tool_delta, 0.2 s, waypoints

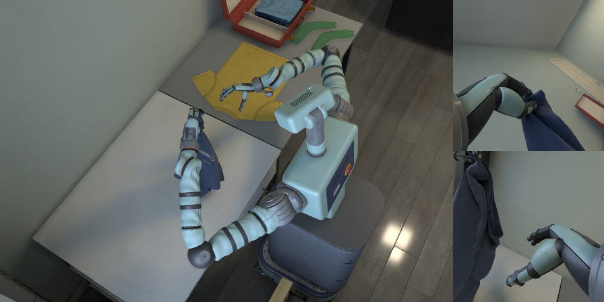R -70 1524 1137, -54 65 -53, -84 -47 28, 75, tips 13 -4 105, 18 83 105, 3 83 105. L -184 1323 944, 3 43 90, -1 90 -43, 1, tips 14 -37 102, 19 -51 106, 4 -50 105. Base. Camera 1955, -5 86 51, 100 6 0

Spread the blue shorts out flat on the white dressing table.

R520521520496505515500t500500500m500500500 L500500499500500500499t503476487i498522489m500509495 B500500500
